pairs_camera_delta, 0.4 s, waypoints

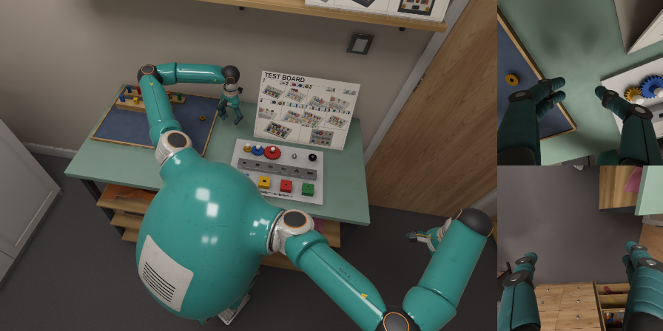R 487 271 843, -6 60 80, 17 -78 60, 126, tips 0 -75 146, 12 74 147, -12 74 147. L -82 -209 1312, -5 60 80, 81 50 -32, 44, tips 0 31 145, 12 -30 147, -12 -30 147. Base. Camera 1824, 5 -60 -80

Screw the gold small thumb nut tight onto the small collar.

R: position x=+0 y=+0 z=+0 rotation rx=-0.1 ry=+0.0 rz=+0.0 index index_x=+0 index_y=+0 index_z=+0 middle middle_x=+0 middle_y=+0 middle_z=+0 | L: position x=-98 y=-46 z=+42 rotation rx=+1.7 ry=-16.4 rz=-21.8 grip=+1 thumb thumb_x=+0 thumb_y=+0 thumb_z=+0 index index_x=+0 index_y=+0 index_z=+0 middle middle_x=+0 middle_y=-1 middle_z=+0 | base forward=+0 left=+0 turn_left=+0.0
